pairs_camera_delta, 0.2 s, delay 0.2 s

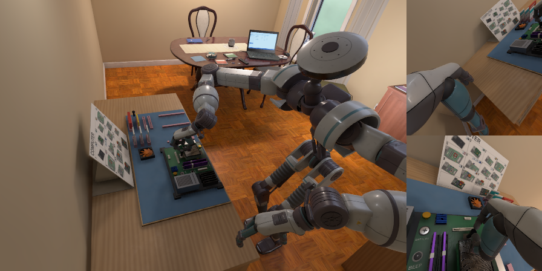R -119 81 1258, -8 78 62, -97 -19 12, 2, tips 22 41 133, 27 73 136, 9 54 81. L 193 340 744, -8 78 62, 100 7 4, 119, tips 22 14 152, 30 -130 154, 6 -130 154. Base. Camera 949, 9 -77 -63

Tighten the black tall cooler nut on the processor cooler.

R: position x=+2 y=+2 z=+2 rotation rx=-0.9 ry=+14.6 rz=+11.9 grip=-2 thumb thumb_x=+6 thumb_y=+25 thumb_z=-15 index index_x=+5 index_y=-24 index_z=-16 middle middle_x=+0 middle_y=+1 middle_z=-2 | L: position x=+0 y=+0 z=+0 rotation rx=+0.0 ry=-0.1 rz=-0.1 | base forward=+0 left=+0 turn_left=+0.0
